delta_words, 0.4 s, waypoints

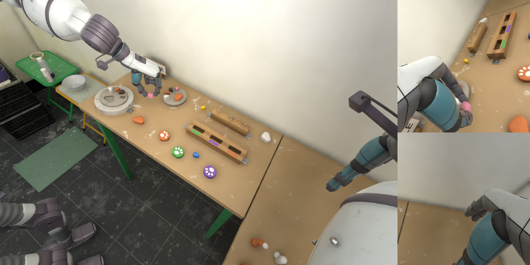R 369 342 175, 0 100 1, 87 0 50, 119, tips 21 -14 152, 30 130 154, 6 130 155. L -152 520 573, 1 100 1, -98 1 -20, 8, tips 22 -38 153, 23 -78 155, 9 -55 79. Base. Camera 610, 7 80 59, 100 -8 0

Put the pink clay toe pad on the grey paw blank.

R down 1 tipaway 0t500500500i500500500 L left 94 down 1 away 16 tipnear 1 cw 9 close 8t501491498i501508497m500500500 B500500500
